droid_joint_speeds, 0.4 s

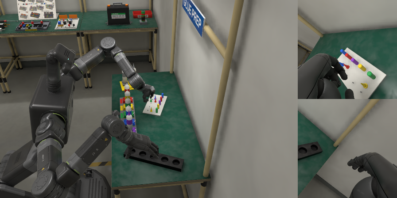R joints 126 81 -86 115 88 -83 29, 450 -369 1022, 0 0 -100, 100 9 0, 96, tips 15 -12 123, 21 106 124, 4 106 125, -13 107 122, -28 104 102. L joints 124 35 -120 106 71 -88 120, 545 219 864, 1 1 -100, -65 -76 -2, 10, tips 18 -29 106, 18 -65 108, 7 -43 74, -10 -41 66, -21 -39 59. Torso joints 180. Base. Camera 401 -1154 1898, 8 80 -60, 99 -10 0

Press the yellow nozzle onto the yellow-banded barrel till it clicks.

[0.01, 0.00, 0.01, 0.00, 0.01, -0.01, 0.00, 0.00, 0.000, 0.000, 0.000, 0.000, 0.000, 0.000, 0.000, 0.000, 0.000, 0.000, 0.000, 0.000, 0.000, 0.000, 0.000, -0.28, -0.14, -0.09, -0.36, 0.07, 0.00, 0.39, 0.89, 0.000, 0.000, 0.000, 0.000, 0.000, 0.000, 0.000, 0.000, 0.000, 0.000, 0.000, 0.000, 0.000, 0.000, 0.000, -0.003, 0.000, 0.000, 0.000]
